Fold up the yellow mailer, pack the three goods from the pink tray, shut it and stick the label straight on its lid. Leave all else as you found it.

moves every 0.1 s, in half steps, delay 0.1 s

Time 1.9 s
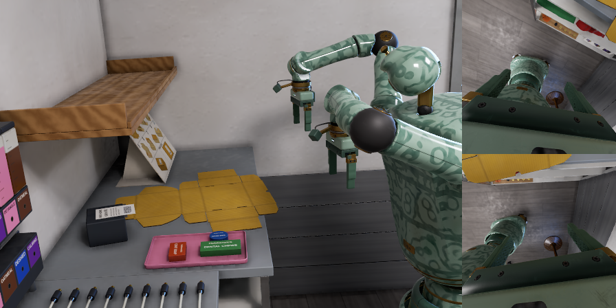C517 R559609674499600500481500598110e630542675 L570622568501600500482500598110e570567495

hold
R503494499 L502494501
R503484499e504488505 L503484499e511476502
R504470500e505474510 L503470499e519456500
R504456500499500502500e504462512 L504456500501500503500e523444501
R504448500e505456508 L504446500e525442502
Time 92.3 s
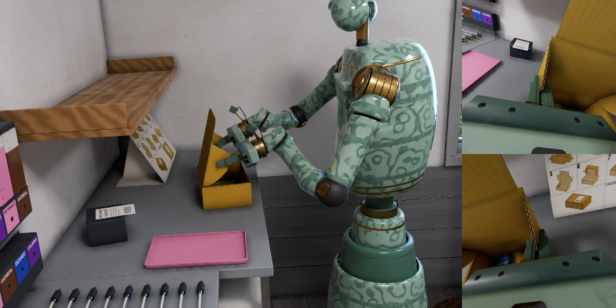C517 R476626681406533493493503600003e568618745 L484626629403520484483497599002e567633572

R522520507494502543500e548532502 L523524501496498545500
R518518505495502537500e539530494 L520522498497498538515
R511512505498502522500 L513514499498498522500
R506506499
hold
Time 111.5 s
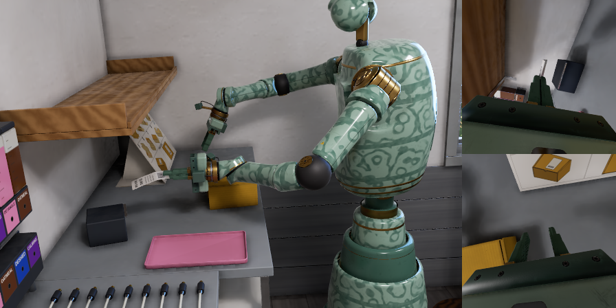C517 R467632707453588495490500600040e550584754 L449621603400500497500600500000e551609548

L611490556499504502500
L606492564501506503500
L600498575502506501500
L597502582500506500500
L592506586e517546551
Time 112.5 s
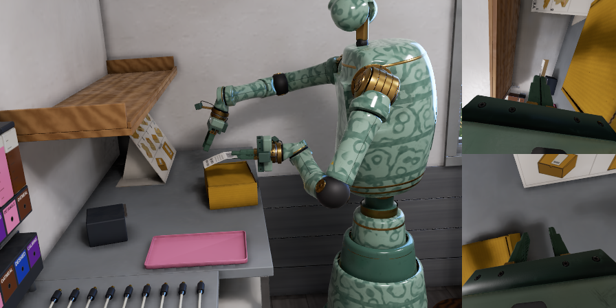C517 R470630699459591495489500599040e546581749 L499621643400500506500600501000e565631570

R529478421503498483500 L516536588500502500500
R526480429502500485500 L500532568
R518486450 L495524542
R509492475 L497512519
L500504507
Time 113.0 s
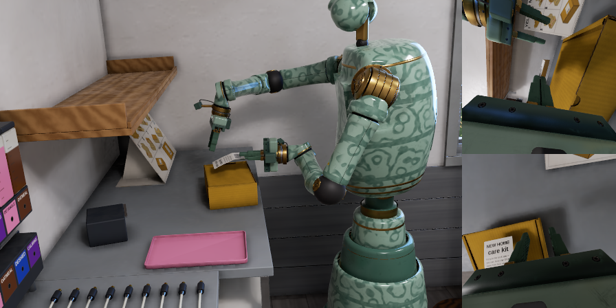C517 R476626682469595497489500599040e540577739 L502629661400500507500600500000e565634584

hold
hold
hold
R503506473 L497512501
R507514448 L495524504
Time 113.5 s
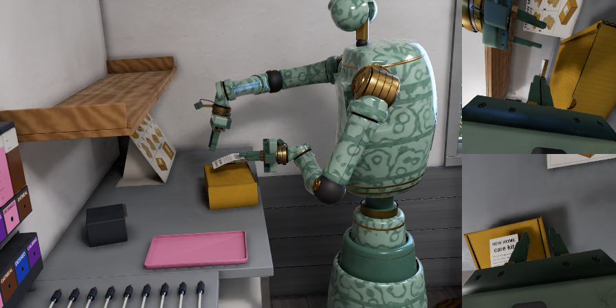C517 R476626681469595497489500599040e539577737 L502629661400500507500600500000e565634585

R509520430 L496532502
R509520425 L500530500
R508526427 L502526501
R508536434 L502520501
R506548457 L500514500
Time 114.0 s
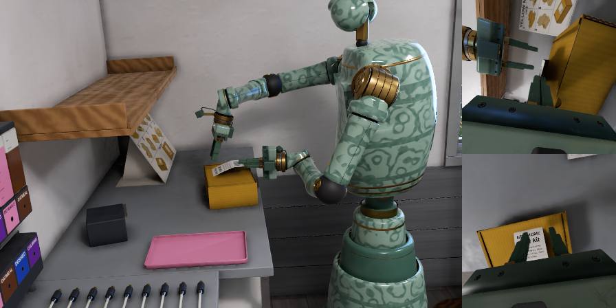C517 R478632663469595497489500599040e536581723 L501637662400500507500600500000e566635585

R505554482 L501508498
R502540497
R502518501 L502500501500500500510
R499508502 L502498501500500500508
hold
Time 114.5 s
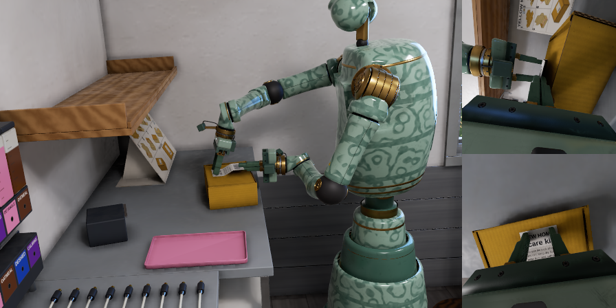C517 R479640659469595497489500599040e537585720 L501638662400500507500600500009e567635585

hold
R500510500 L502500501
L507496500
L520494498
L545494496e519508493
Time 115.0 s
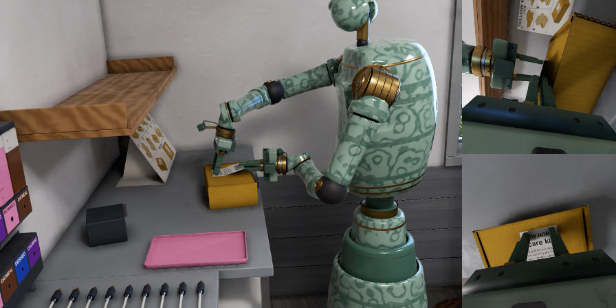C517 R479640659469595497489500599040e537585720 L502638662400500507500600500006e568635585

R500508500 L565494491500500500504e528512485
R502498501 L547482466e522506464
R504488500 L520470439500500500508e510496440
R517482503 L504462419e502486421
R533484504 L500460410501500503506e503478412
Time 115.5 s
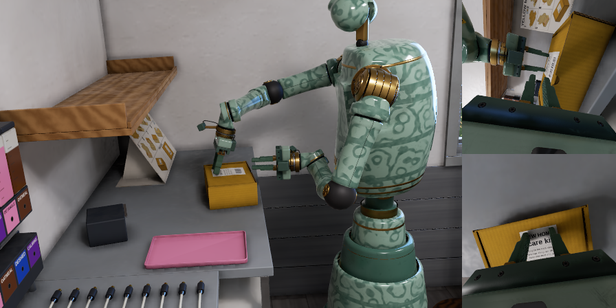C517 R479639659469595497489500599040e537584722 L512633653400501508501600500016e572635573

R541496507 L499464407e504472408
R538510503 L496468405499498502518e504464408
R525520502 L493472403e507458407
R511522502 L493476403500498500526e509450407
R502516501 L494482404
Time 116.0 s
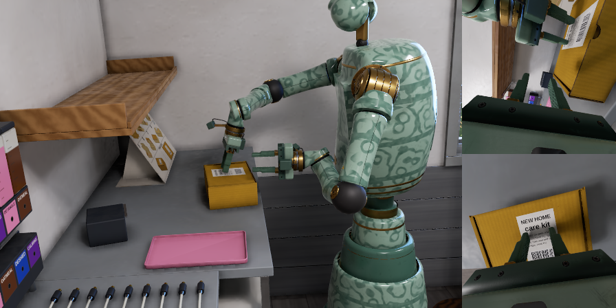C517 R487641660469595497489500599040e538585726 L512625628400500508500600500054e574625548

R500508500 L493484410502500501514
R502498501 L492490426
R504488500 L493492444
R519482503 L498494470
R536482504
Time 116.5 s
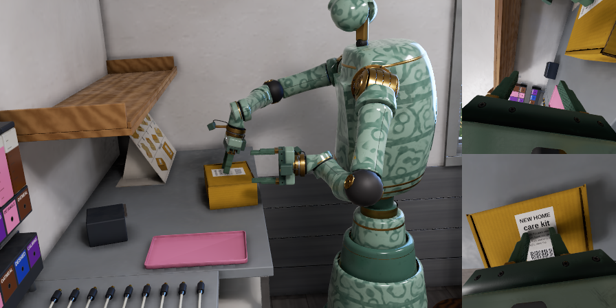C517 R487640660469595497489500599040e538585726 L510623609400500508500600501080e577614533

R543498506
R541510507 L500500500
R527520503
R512522500
R503516499
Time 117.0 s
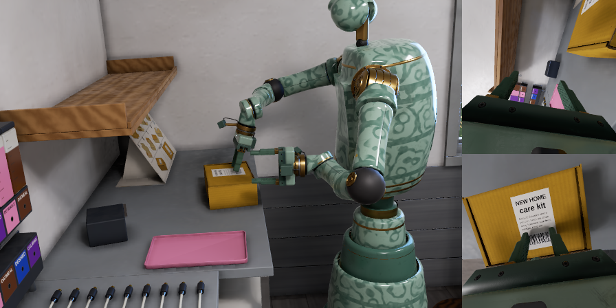C517 R497641661469595497489500599040e539586731 L510622608400500507500600501080e578613532

R500510500
hold
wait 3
L499500502
hold
hold
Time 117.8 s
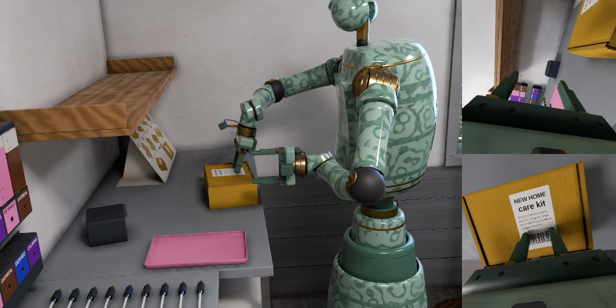C517 R497641661468595497489500599040e539586731 L510622608400500507500600501080e578613533

L498500499
hold
R500506500
R499482502
R497454508499498497510
R492436535
R487440565500500500511
R481456590
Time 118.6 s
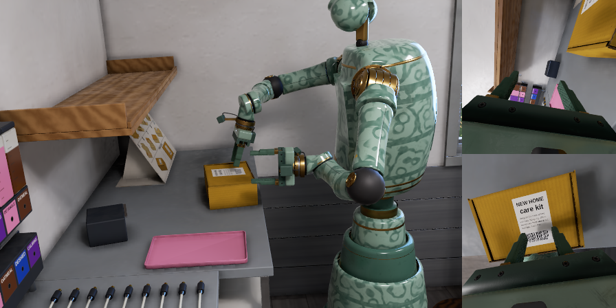C517 R496632666470595496488500599061e540579737 L510622608400500507500600501080e577613532

R479470598500500500512
R476474601
R478474602500500500511
R479474600
R480476596500500500506
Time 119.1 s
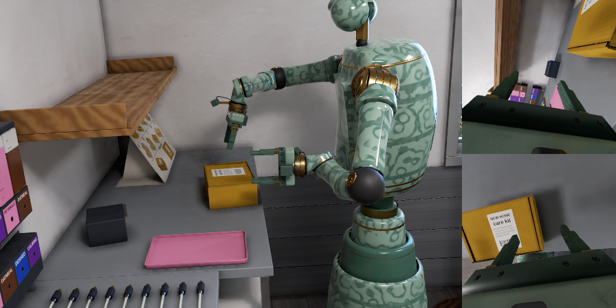C517 R490624692469595496488501599084e549575755 L510622608400500508500600501080e577613532

R482482581
R488486561
R494492532
R498496511
hold
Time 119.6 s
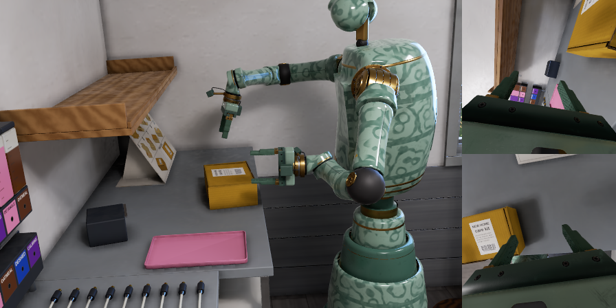C517 R486620708469595496488501599090e554574762 L510622608400500507500600501080e577613532

hold
hold
hold
hold
hold
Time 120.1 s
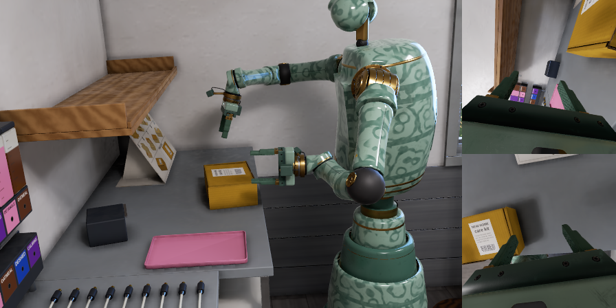C517 R486620708469595496488500599090e554574762 L510622608400500507500600501080e577613533

hold
hold
hold
hold
hold
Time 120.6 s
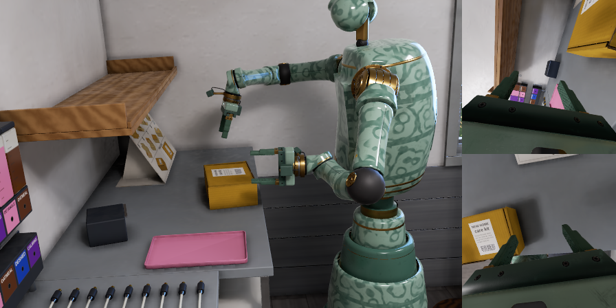C517 R486620708469595496488500599090e554574762 L510622608400500507500600501080e577613533

done
